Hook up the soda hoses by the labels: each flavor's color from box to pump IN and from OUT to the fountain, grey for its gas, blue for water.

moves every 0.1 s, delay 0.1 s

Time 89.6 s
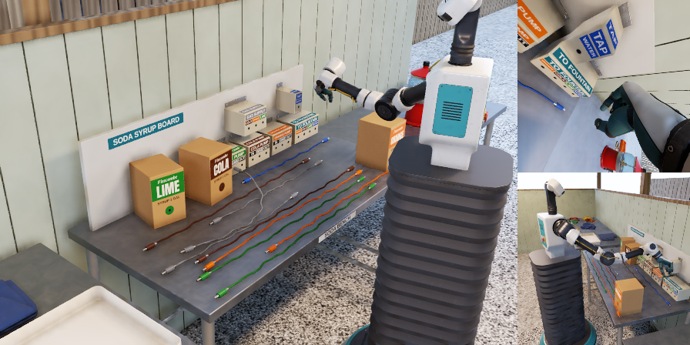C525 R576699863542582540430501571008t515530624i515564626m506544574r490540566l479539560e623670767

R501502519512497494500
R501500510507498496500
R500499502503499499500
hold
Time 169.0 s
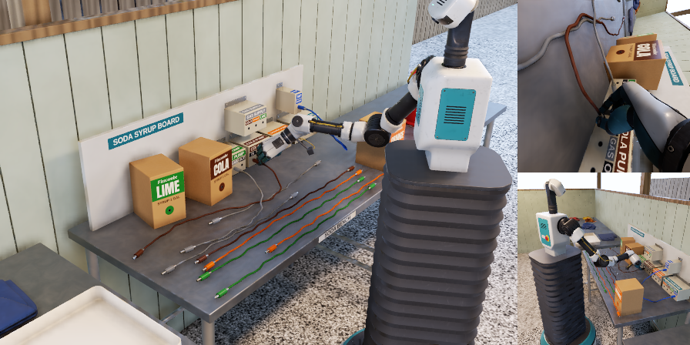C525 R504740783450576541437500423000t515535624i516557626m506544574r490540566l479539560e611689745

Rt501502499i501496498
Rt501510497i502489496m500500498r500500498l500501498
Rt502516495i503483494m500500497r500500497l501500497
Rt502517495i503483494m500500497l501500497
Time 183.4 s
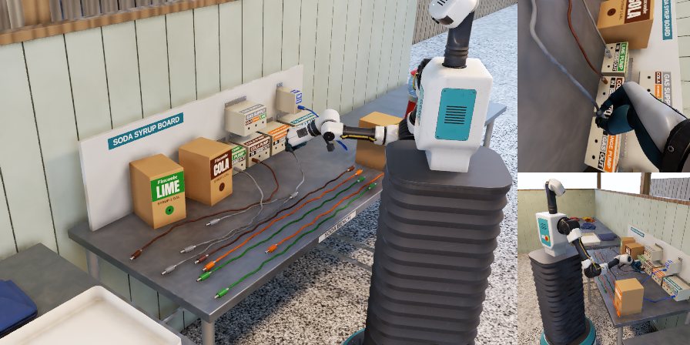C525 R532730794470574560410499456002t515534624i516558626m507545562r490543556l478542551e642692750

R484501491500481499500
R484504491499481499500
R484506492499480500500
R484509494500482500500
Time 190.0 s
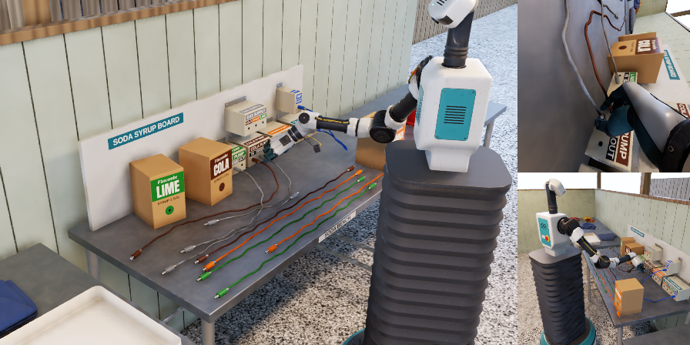C525 R511740792449575542437500423006t515532625i515563625m506543574r490540566l479539560e617687751

Rt500505500i500495500
R500498499t500505500i500495500
Rt500505500i500495500
Rt500502499i500498499
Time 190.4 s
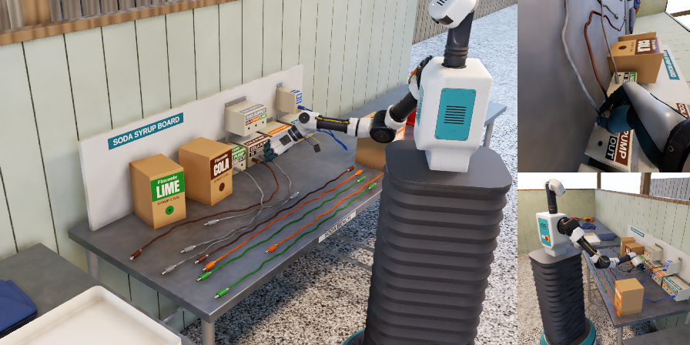C525 R512740792449575542437500423000t515537625i516558626m506543574r490540566l479539560e617687751

Rt501509497i502491497m500500499r500500499l500500499
Rt501515495i502485495m500500497r500500497l501500497
Rt502518494i503483494
Rm500500497r500500497
Rm500500497r500500497l501500497
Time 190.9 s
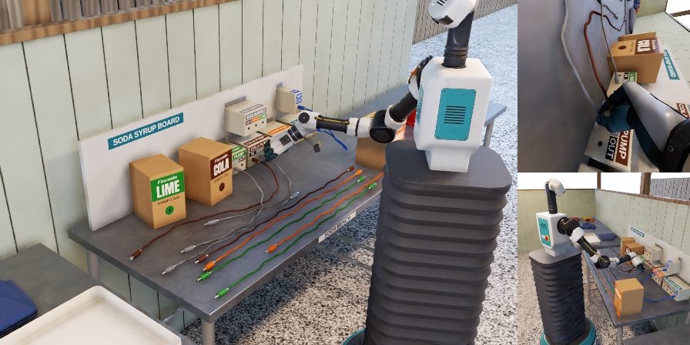C525 R511740791449575542437500423000t515538625i516556626m506544572r490540563l479539557e617687751

Rm500500497
Rm500500497r500500497
Rm500500497r500500497l500500498
R501497499
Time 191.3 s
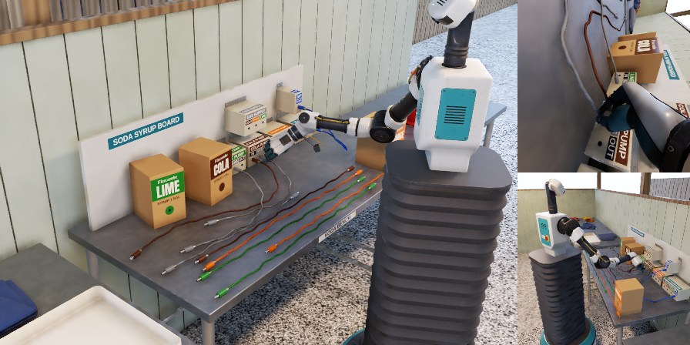C525 R511740792449575542437500423000t515538625i516556626m506544568r491540560l480539554e617687751

R501496499m500500497r499501498l500501498
R500496500
R498496501m500500497r499501498
R497496502m500501498r500501499l500501499
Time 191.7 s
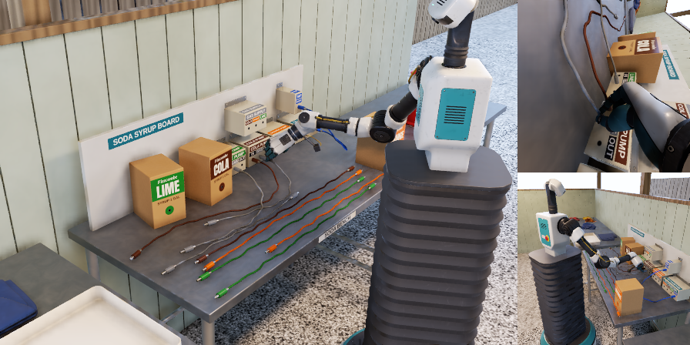C525 R511740792449575542437500423000t516538625i517556626m506544565r490541557l479540552e617687751

R496496502501501501500
R496496503
Rm500500499r500501499l500501499
hold
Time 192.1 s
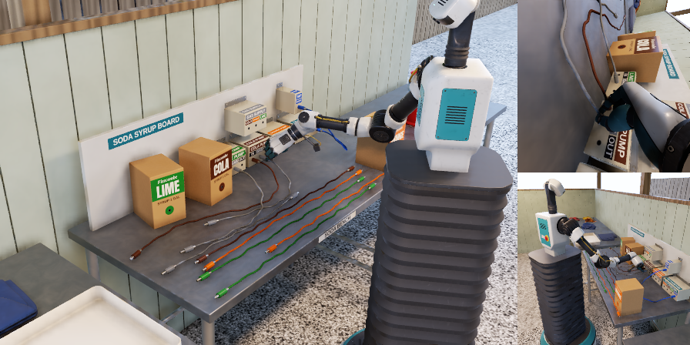C525 R511739792449575542436500423000t516538625i517556626m506545563r490542557l478541551e616687751

hold
R495496502
R493495502
R492494504
R492495506
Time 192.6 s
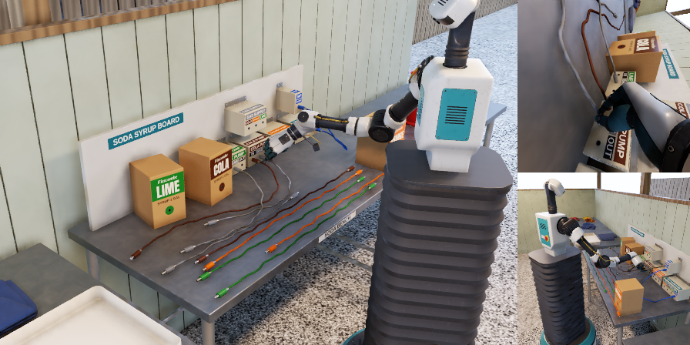C525 R511739792449575542436500423000t517538625i517556626m506545563r490542556l478542551e615686751

R491495507
R491496507
R490495508t495512496i501489496r500501500
R489496509t495509497i500492497m500500502r500500502l501499502
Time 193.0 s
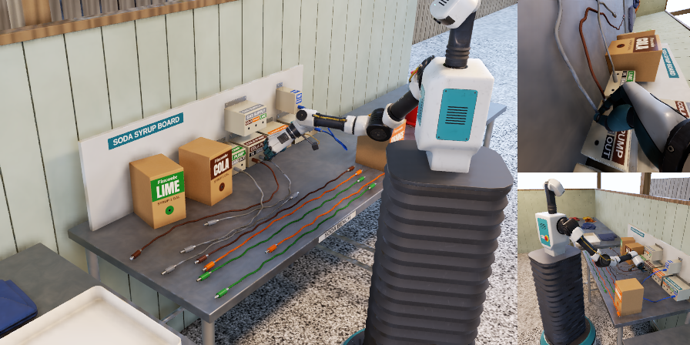C525 R510739793449576541436500423000t521538625i517555626m506545563r490542556l478542551e613685751

Rm500500503r500500503l501499503
R490496509t495510497m500499504
hold
Ri501492498m500500502r500499501l500499501
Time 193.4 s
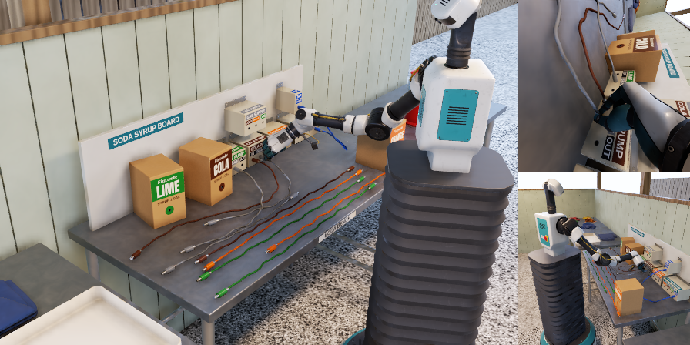C525 R509739792450576541437500423000t521537625i517555625m506544567r490542559l479540554e611685751

hold
R490495509
R490495510
R491496511
R491498511
R493498508
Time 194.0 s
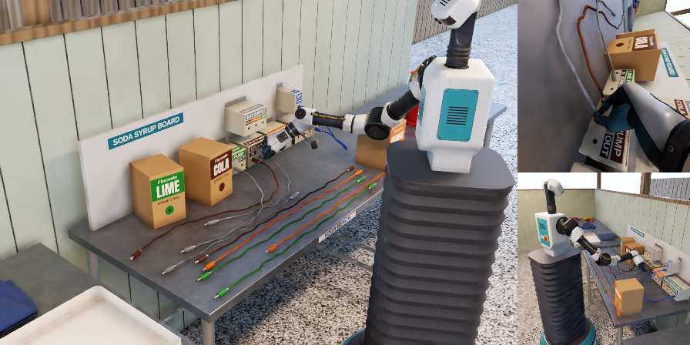C525 R509738793449576541437499423000t520537625i517554626m506544567r490541560l479540554e611684751

R493497509
R493496508
R492495507
R491495506
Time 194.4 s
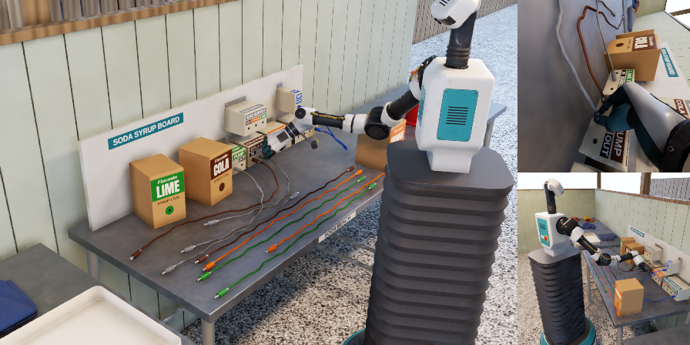C525 R509738793449576541437499423000t520537625i517554626m506544567r490541560l479540554e611684751

R491495505
R490497505
R490498505
R491499505
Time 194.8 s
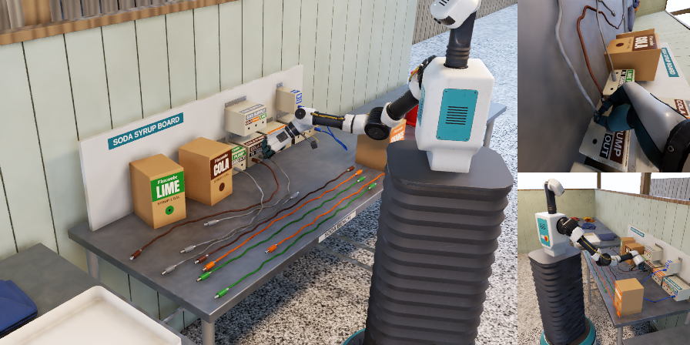C525 R509738793449576541436500423000t520536626i517553625m506544567r490541560l479540554e611684751

R492500506
R493500507
R493500508
R493499508
